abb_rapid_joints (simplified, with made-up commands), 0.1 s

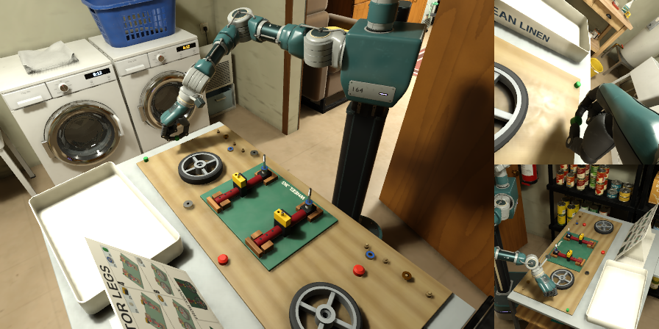R joints 78 108 -96 109 55 -48 58, 370 -569 59, 1 0 -100, 77 -64 1, 3, tips 18 33 106, 18 59 108, 7 44 65, -10 41 58, -21 41 52. Torso joints 684. Base. Camera 1060 118 703, -67 -39 -64, -47 88 -5
MoveAbsJ [78.0,108.4,-95.5,109.3,55.1,-47.7,58.0], v10, fine, tool0;
g_MoveTo 3.1;
Set_thumb [18.1,33.0,106.5];
Set_index [18.1,58.5,108.5];
Set_middle [6.7,43.6,64.7];
Set_ring [-9.6,40.6,57.6];
Set_little [-21.4,40.8,52.4];
Set_torso [684.0];
Set_base [0.0,0.0,0.0];

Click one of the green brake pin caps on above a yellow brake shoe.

MoveAbsJ [78.6,106.8,-91.3,115.7,53.9,-56.0,62.8], v300, fine, tool0;
g_MoveTo 0.0;
Set_thumb [19.1,43.0,100.5];
Set_index [20.1,46.6,101.4];
Set_middle [6.7,44.6,62.7];
Set_ring [-10.6,41.6,56.6];
Set_little [-21.4,41.8,50.5];
